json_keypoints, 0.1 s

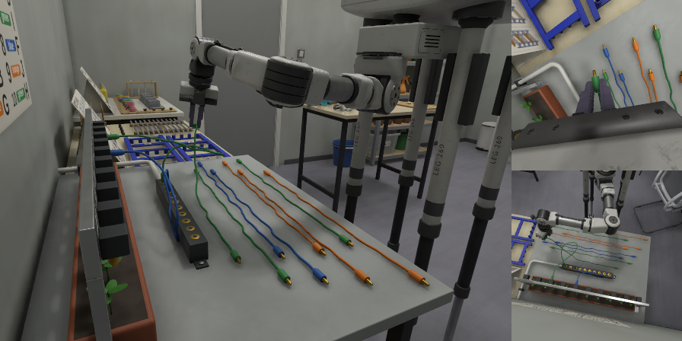R 666 -312 163, 8 -23 -97, -96 23 -14, 12. Base. Camera 950 688 370, -42 -84 -33, -90 44 3
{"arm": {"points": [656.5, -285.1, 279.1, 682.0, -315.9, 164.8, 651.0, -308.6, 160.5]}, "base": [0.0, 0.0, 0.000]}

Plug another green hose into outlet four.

{"arm": {"points": [617.6, -256.3, 254.0, 646.7, -262.8, 137.3, 628.2, -255.8, 134.0]}}
